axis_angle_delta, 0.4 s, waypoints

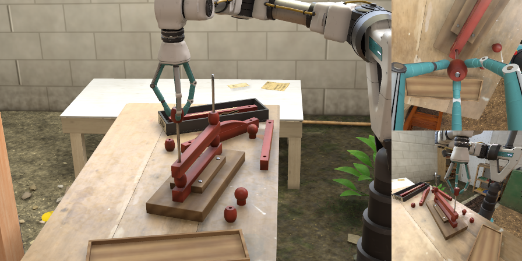R 571 -99 1011, 0 0 -100, -94 35 0, 29, tips 0 -20 198, 18 11 199, -18 10 199. Base. Camera 494 1457 1612, 2 -92 -39, -100 0 -4

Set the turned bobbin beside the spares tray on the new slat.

position: 0.0 0.0 -9.0; rotation: 0.49 -0.87 0.01 0.1; gripper: 3.9; thumb: 0.0 3.2 -1.2; index: -4.7 -2.9 -2.9; middle: 4.5 -2.6 -2.6
base: 0.0 0.0 0.0
